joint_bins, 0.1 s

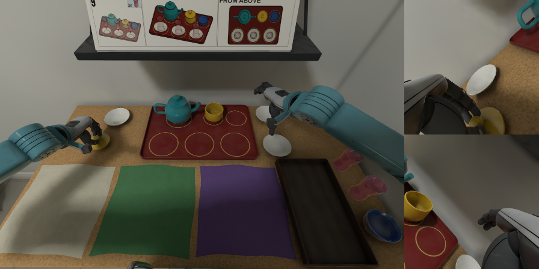R joints 51 47 -51 112 26 -63 47, 573 -203 113, 25 5 -97, 95 17 26, 96, tips 15 -31 112, 21 124 112, 5 125 113. L joints 25 64 -35 109 24 -49 53, 524 373 35, 19 2 -98, -98 -8 -19, 14, tips 15 -34 123, 21 -62 125, 4 -63 125. Torso joints 284. Base. Head 0 52. Camera 152 0 532, 61 0 -79, 0 -100 0

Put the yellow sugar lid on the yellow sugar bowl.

128 128 128 128 128 128 128 255 128 128 128 128 128 128 128 128 128 128 128 128 128 128 128 128 0 128 128 128 128 128 128 128 128 128 128 128 128 128 128 128
